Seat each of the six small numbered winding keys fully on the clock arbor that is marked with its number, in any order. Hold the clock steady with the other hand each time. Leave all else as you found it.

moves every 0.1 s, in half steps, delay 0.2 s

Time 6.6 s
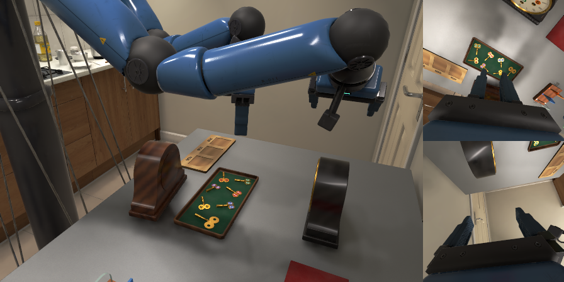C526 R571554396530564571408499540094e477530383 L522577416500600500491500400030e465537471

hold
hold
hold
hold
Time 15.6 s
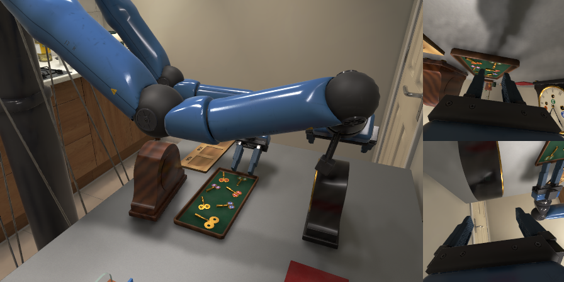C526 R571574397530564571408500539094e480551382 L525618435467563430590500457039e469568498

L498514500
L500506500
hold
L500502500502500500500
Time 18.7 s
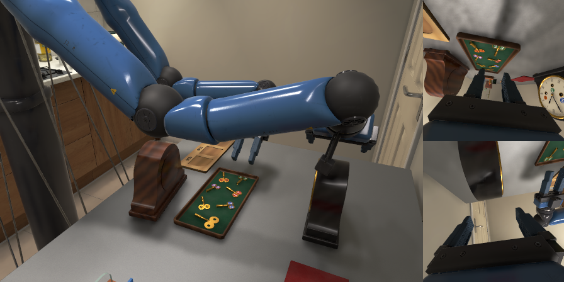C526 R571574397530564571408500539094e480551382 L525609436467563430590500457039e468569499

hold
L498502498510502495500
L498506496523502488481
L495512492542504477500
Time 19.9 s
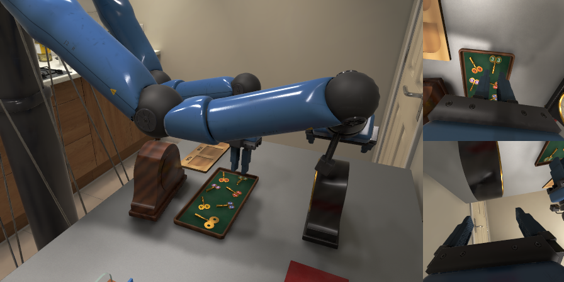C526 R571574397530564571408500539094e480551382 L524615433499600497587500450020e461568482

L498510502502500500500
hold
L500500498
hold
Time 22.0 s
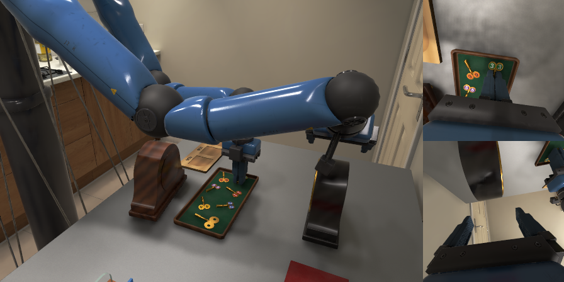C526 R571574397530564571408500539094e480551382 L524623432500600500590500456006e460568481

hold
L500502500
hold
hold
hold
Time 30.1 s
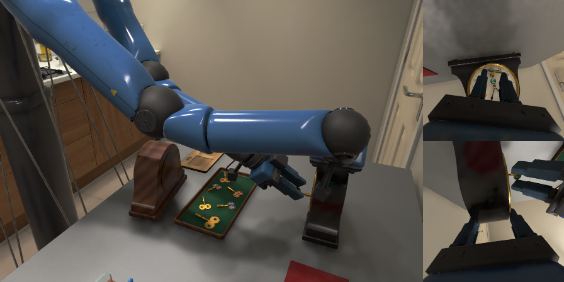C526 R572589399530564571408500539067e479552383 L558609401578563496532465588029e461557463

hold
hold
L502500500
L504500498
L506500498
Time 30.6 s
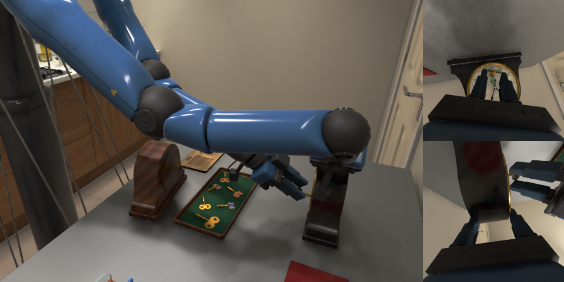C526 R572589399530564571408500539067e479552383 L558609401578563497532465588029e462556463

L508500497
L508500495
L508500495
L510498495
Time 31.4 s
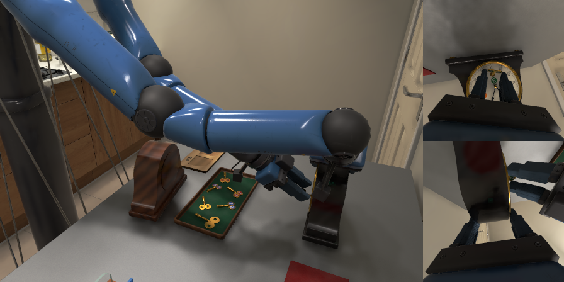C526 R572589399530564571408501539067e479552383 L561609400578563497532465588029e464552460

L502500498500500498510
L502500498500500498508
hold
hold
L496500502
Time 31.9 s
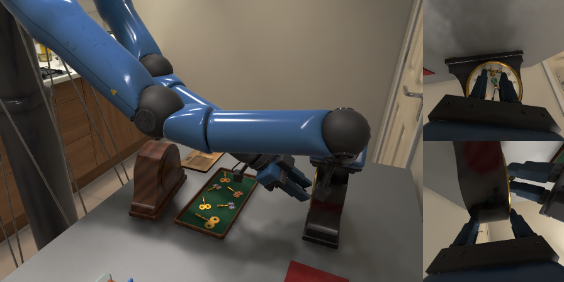C526 R572589399530564570408501539067e479552383 L561609400578563497532465588031e465552460

L488500505
L473500510
L457500519500498500500
L448502530494488504500
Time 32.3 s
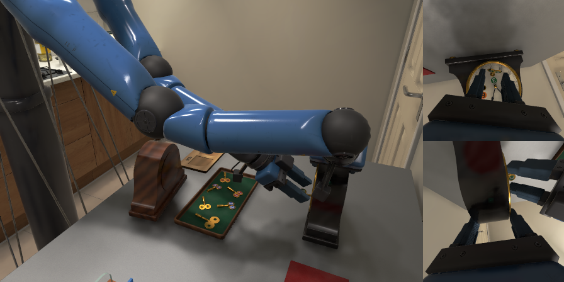C526 R572589399530564570408501539067e479553383 L560609400578563497532465588037e463554461

L443502538487472509500
L443504546479454514484
L446506554471436518500
L448508560466424523500
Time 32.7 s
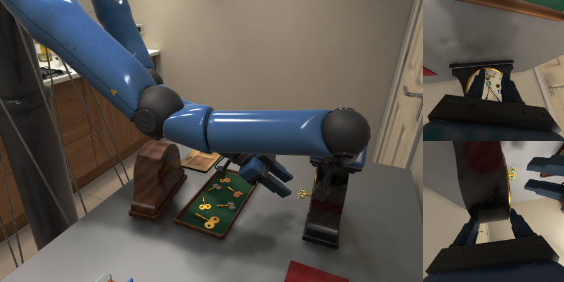C526 R572589399530564570408501539067e479552383 L549609407576565501524470592037e455564468

L448508560464420525500
L448508558464418525500
L448508556464418525500
L446508552464420525500
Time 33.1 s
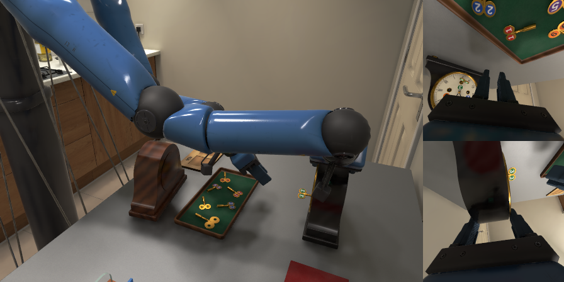C526 R572589399530564571408501539067e479552383 L537611419558579519475495597021e453566470

L446506552464418525500
L446506550464418527500
L447504548462420527500
L453506544466426523500
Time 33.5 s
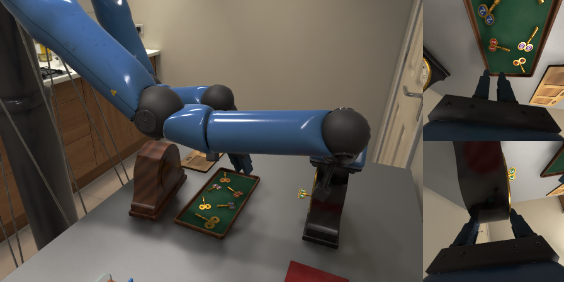C526 R572589399530564571408501539067e479553383 L525612431529593522423509564021e454569476

L461512535471436520500
L472518524481454515500
L485522513491476509500
L494522504496490504500
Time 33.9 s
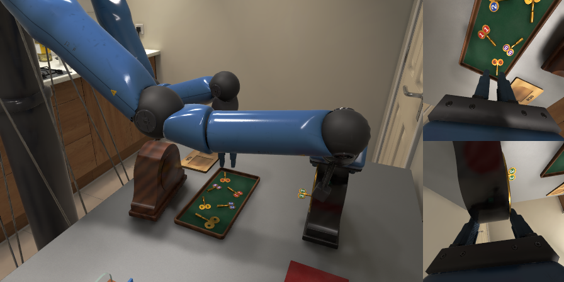C526 R572589399530564571408501539067e479552383 L515614440504600505401504512021e452574486

L498516502
L500508500
hold
hold
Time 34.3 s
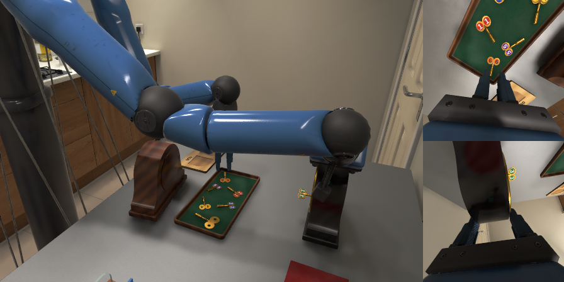C526 R572589399530564571408501539067e479553383 L513618442500600500400500500021e450575489

hold
L502506500500500500495
L504514500
L506520500500502500500
L504522500
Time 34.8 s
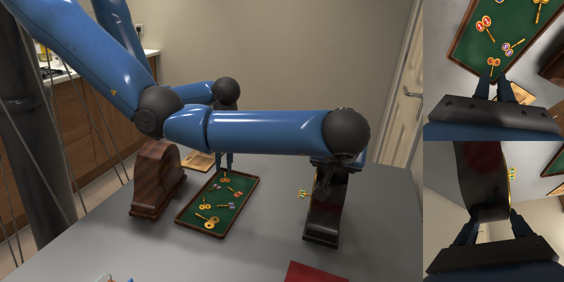C526 R572589399530564571408501539067e479553383 L513619442500600500400500500021e450575489

L502520500
L500514500500500498485
L500506498
hold
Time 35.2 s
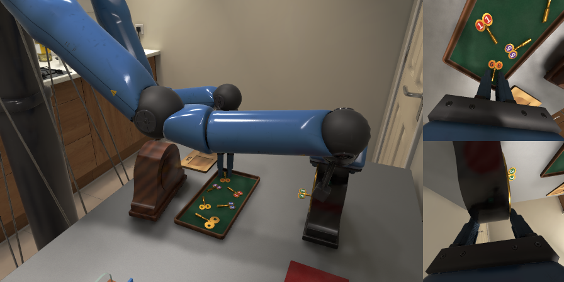C526 R572589399530564571408501539067e479553383 L514624442500600500400500501016e451575489

hold
hold
L500494500498502502500
L500486500498508502500
L504484498500532500500
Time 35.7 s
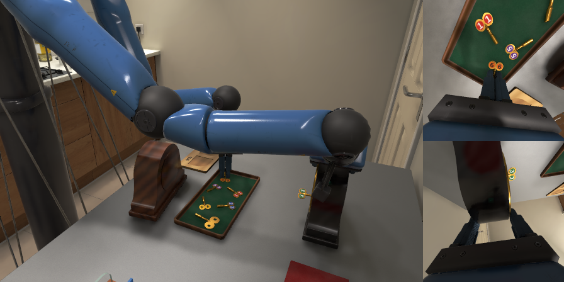C526 R572589399530564571408501539067e479552383 L514624442501600500400501501006e450575489

L508488495500560500500
L510494493500582500500
L509498491500594500500
L509498489500598500500
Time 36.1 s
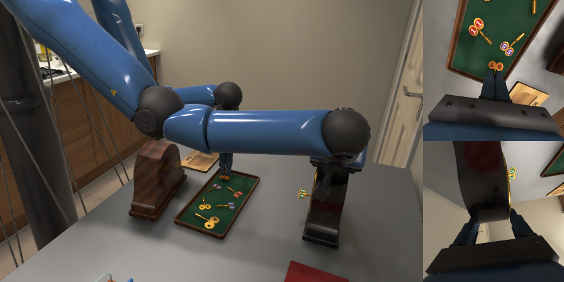C526 R572589399530564571408501539067e479553383 L515622441500600500403500526006e451575489

L507498489500600498500
L505500488500600498500
L505500488500600500500
L505500488500600500500
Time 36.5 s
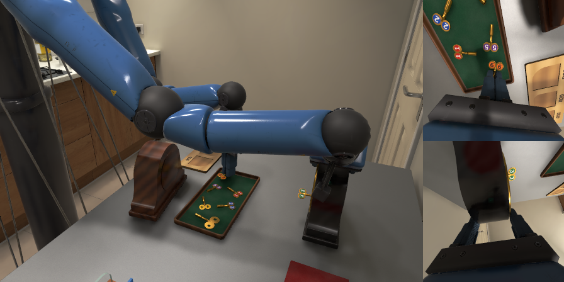C526 R572589399530564570408501539067e479553383 L517621439500600500446500584006e453573487

L503500488500596500500
L499506490500574500500
L499512492500550500500
L500514496500526500500
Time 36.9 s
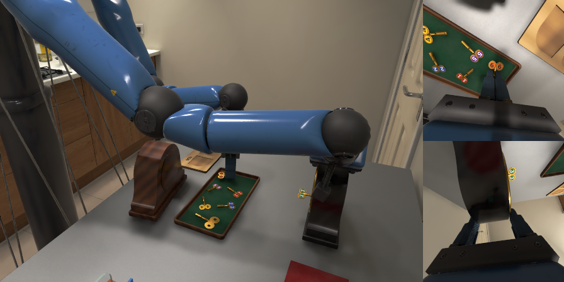C526 R572589399530564570408501539067e479553383 L518622437500600500519500598006e455572485

L500512500500508500510
hold
L500502500
hold
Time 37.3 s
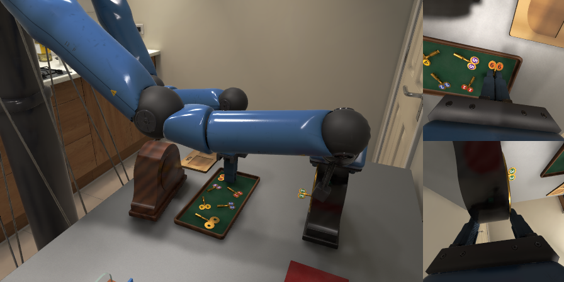C526 R572589399530564570408501539067e479553383 L517624436500600500542500591006e455572485

hold
hold
L500498500
L500492500
L500484500498500496500
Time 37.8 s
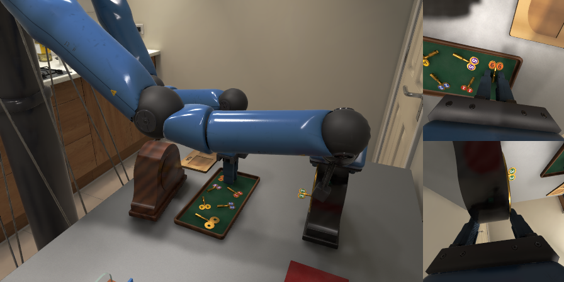C526 R572589399530564570408501539067e479552383 L517625436500600500542500591016e455572485

L498476500495500486500
L496470500490500477523
L496466500481500461500
L494464502476500446500
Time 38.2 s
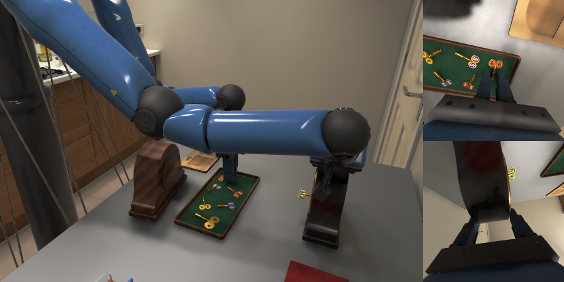C526 R572589399530564570408501539067e479553383 L517621436505600498542500591016e453574486

L490460505471500434500
L490456505469500430500
L490464505471500440500
L492478505478500451500
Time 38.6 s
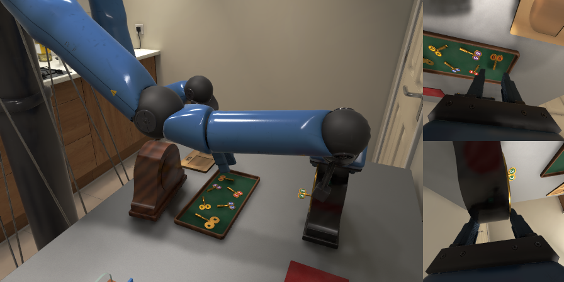C526 R572589399530564571408501539067e479552383 L516613436542589481542500591039e434582499

L496498502488500469500
L496512498493500486500
L500516500
L500512500
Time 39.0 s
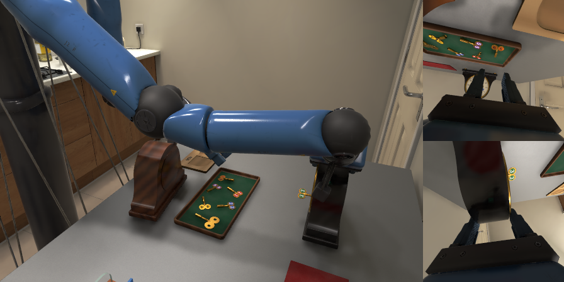C526 R572589399530564571408501539067e479552383 L514608437570565468542500591039e419584513

hold
hold
hold
L500508500
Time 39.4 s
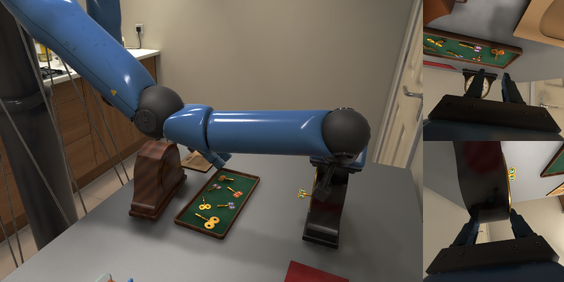C526 R572589399530564570408501539067e479552383 L514611437571563468541500591039e418584514

L500518502
L500528502
L500534502
L498534500502500500500
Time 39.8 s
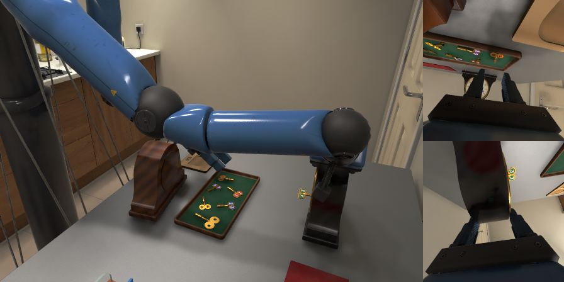C526 R572589399530564570408501539067e479552383 L514613437571563468541500591039e418584514

L498530500
L500522500
L500516500
hold
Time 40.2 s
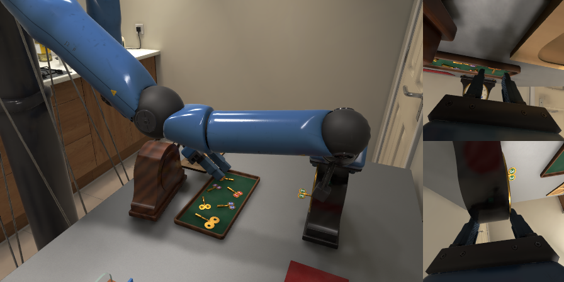C526 R572589399530564570408501539067e479552383 L514621438571563468541500591039e418584514

L500502500
L500502500500500500486
hold
hold
hold
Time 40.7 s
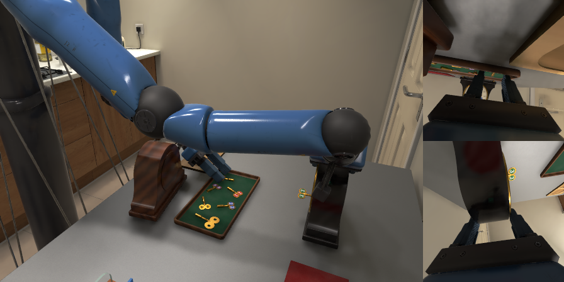C526 R572589399530564570408501539067e479552383 L514622437571563468541500591039e418584515

L500500500
L500490500
L500476500500500500494
L500470500
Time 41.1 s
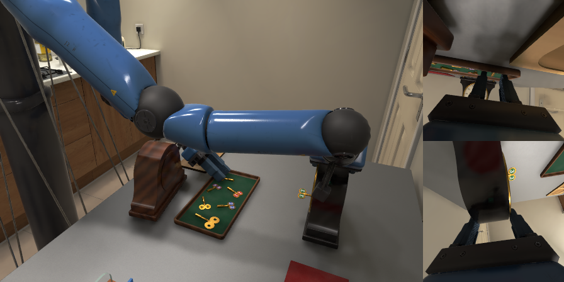C526 R572589399530564570408501539067e479552383 L514622437571563468541500591029e418584515

L500472500
L500482500
hold
hold
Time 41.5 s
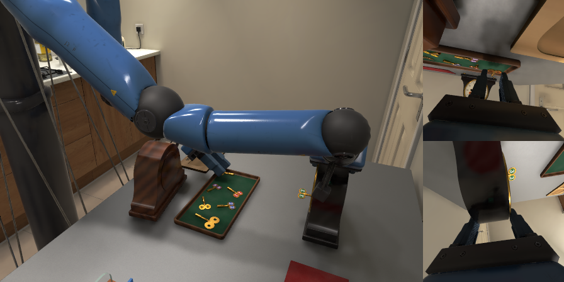C526 R572589399530564570408501539067e479552383 L514616438571563468541500591029e418584515

hold
L504484494500500500490
L509464485
L518440473500498502500
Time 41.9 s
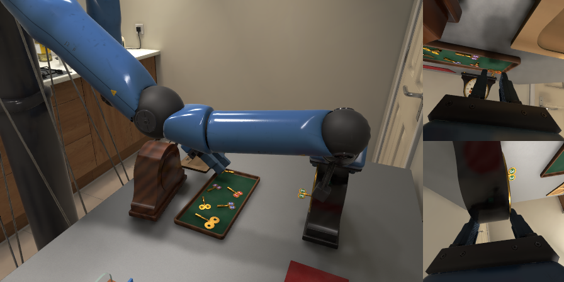C526 R572589399530564570408501539067e479552383 L514615437571563468541500591029e418584515

L525420462502498504500
L530412450502498504500
L538418439502498504500
L545430430502498504500
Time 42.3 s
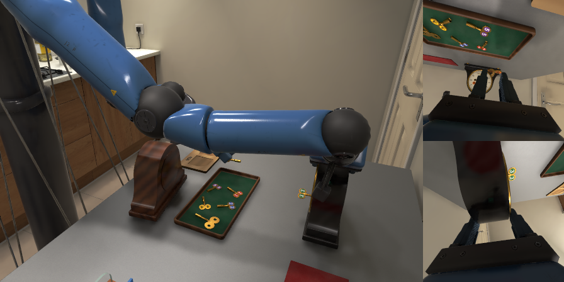C526 R572589399530564570408501539067e479552383 L518601431570564469540500591029e424584508

L548446424502498506500
L548474424502498506500
L545500430502498504500
L534514447500498502500
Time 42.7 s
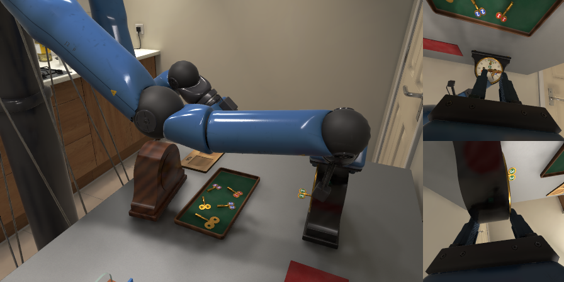C526 R572589399530564570408501539067e479553383 L528587415568567472539499592029e439579490

L522518466500498502500
L509514485
hold
hold
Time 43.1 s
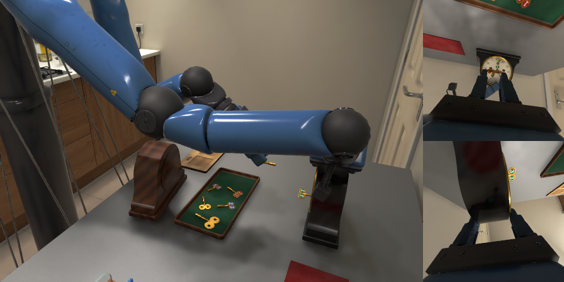C526 R572589399530564570408501539067e479553383 L535590404567569474537499593029e447573479

hold
L512510495494500502500
L525524490488500505500
L543538485481500507500
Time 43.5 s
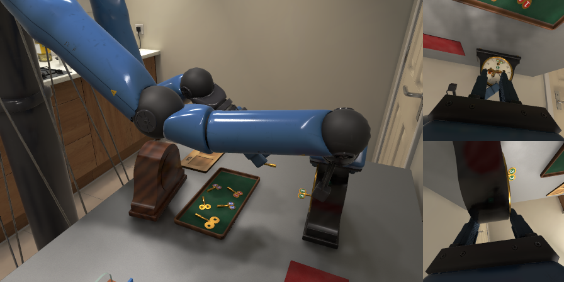C526 R572589399530564570408501539067e479552383 L535590404567569473537500593029e447573479

L555548480475500510500
L558542478477500510500
L555528480482500507500
L543514483
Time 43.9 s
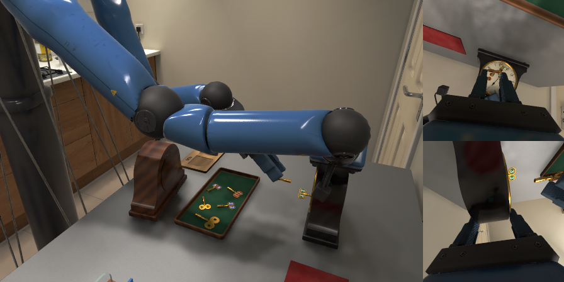C526 R572589399530564570408501539067e479553383 L545599400563568463536516592029e452571479

L531502488
L518498493
L508500495
L504500498
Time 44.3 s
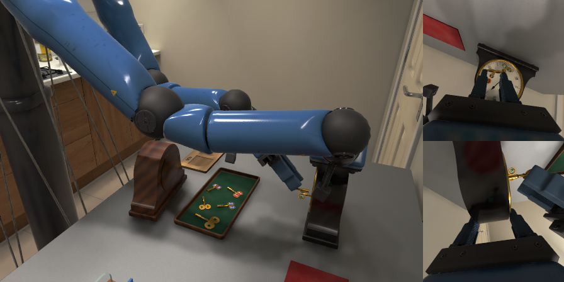C526 R572589399530564570408501539067e479553383 L554602397561568459536522591029e459566475

hold
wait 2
L502500500
L504500498
L506500498498502500500
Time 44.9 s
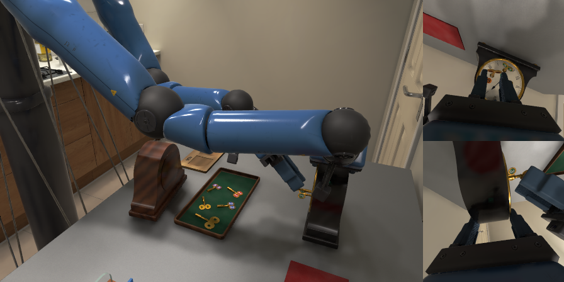C526 R572589399530564570408501539067e479553383 L555602397561568459536522591029e460565475

L506500498
L504500498
L504500498
hold
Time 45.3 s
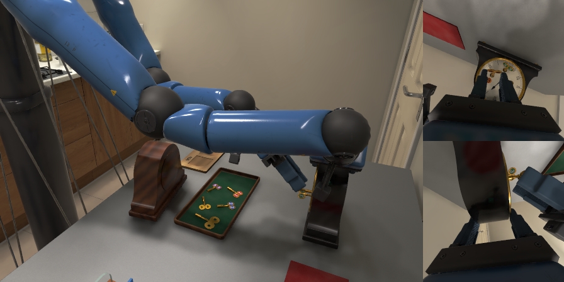C526 R572589399530564570408501539067e479553383 L556602396561567458537523590029e461564475

hold
hold
hold
L504500498
L506500496
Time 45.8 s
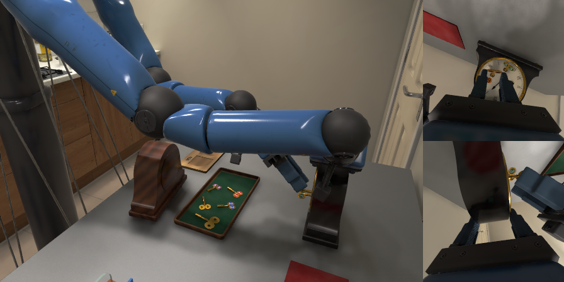C526 R572589399530564570408501539067e479553383 L557602396561567458537523590029e462564474

L508500495
L508498495
L510498495
hold
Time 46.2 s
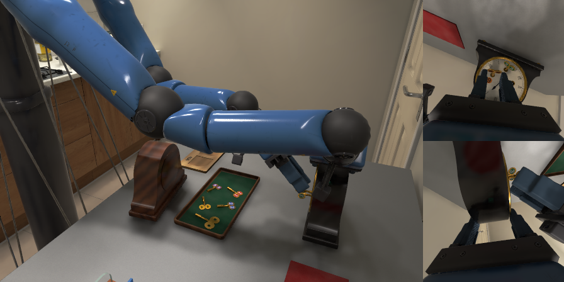C526 R572589399530564570408501539067e479552383 L558602395561568458537523590029e463563473

L506500498
hold
hold
hold
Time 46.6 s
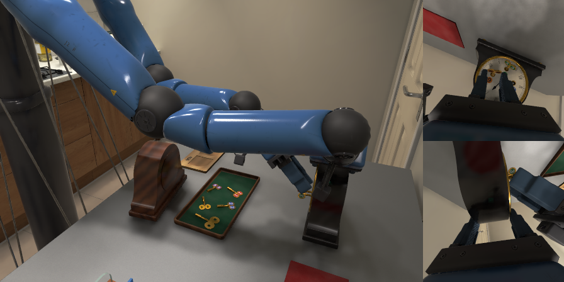C526 R572589399530564570408501539067e479552383 L559602395560568458537523590029e464562473

L504498498500500498510
L504498498500500498507
hold
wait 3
L494500502
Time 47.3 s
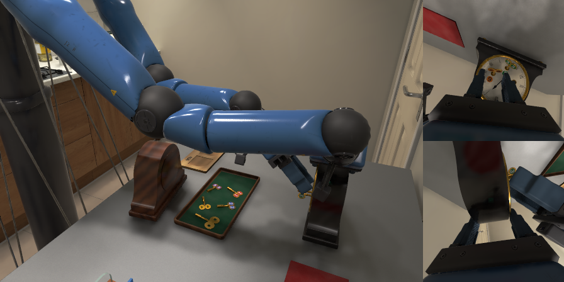C526 R572589399530564570408501539067e479553383 L559602395561567458537523590037e464561472

L486500505
L473502510
L457502517502502500500
L445502518506514498500
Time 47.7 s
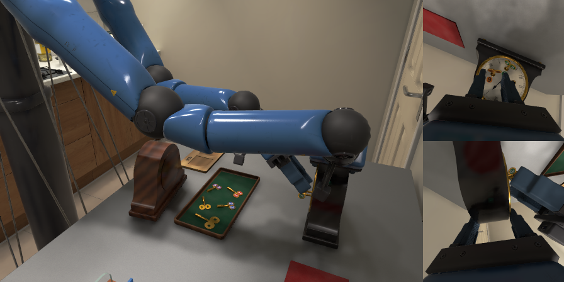C526 R572589399530564570408501539067e479553383 L558602395561567458537523590036e463563473

L441504516514534495500
L445508510523554492485
L450512504531572488500
L452514502535584487500
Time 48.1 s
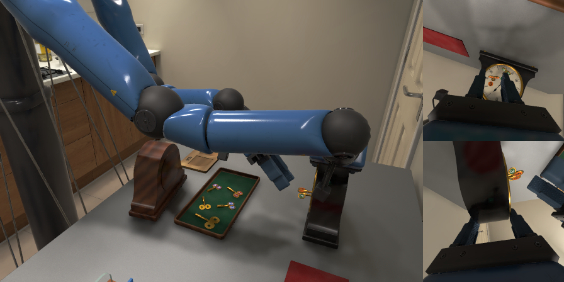C526 R572589399530564570408501539067e479552383 L546603399557568454549517586036e455570480

L452514502537588487500
L452512504537588485500
L452514504537588487500
L452514506537586487500
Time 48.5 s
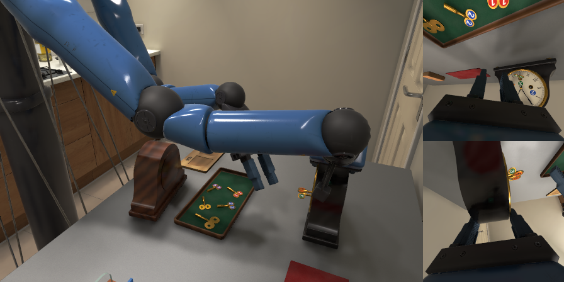C526 R572589399530564570408501539067e479553383 L535605400533577446589492544025e455571482

L454512507535586487500
L455514511537586487500
L455514511537588485500
L457512511537588485500
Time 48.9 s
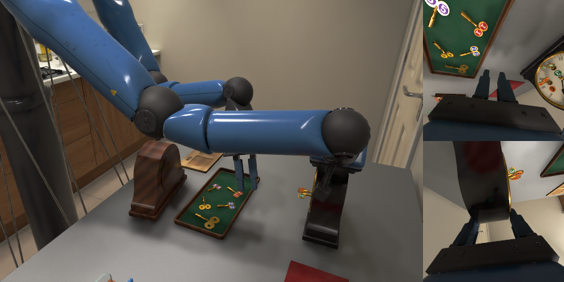C526 R572589399530564570408501539067e479553383 L525609401508589456595479476021e459567479

L459512513537586487500
L465514513535580487500
L471516510529570490500
L479520508521550492500
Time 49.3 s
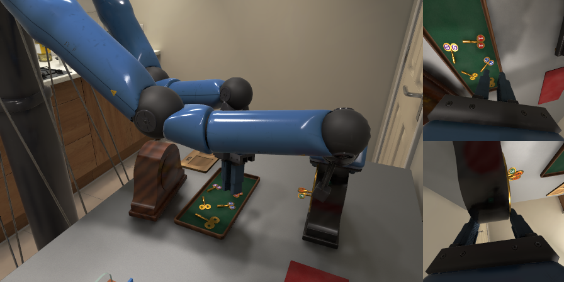C526 R572589399530564570408501539067e479553383 L515612404497598482555486418021e461563471

L488524505512528495500
L494522502506512498500
L498516500
L500508498
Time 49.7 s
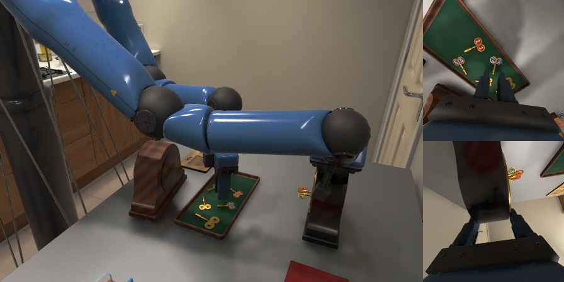C526 R572589399530564570408501539067e479553383 L510616406500600499518499402021e459561467

hold
L500500500
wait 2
L502506500500500500495
L502514498
